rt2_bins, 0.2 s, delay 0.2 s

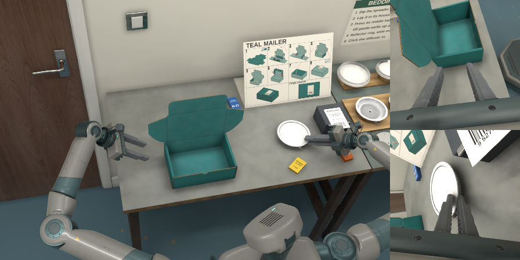R 651 -426 32, 58 58 -57, -40 -41 -82, 11. L 628 282 169, 6 -71 -71, -100 0 -9, 50. Base. Camera -414 402 1623, 60 -18 -78, -23 -97 5

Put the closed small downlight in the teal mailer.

0 131 130 146 128 128 128 255 128 128 128 128 128 128 156 128 128 128
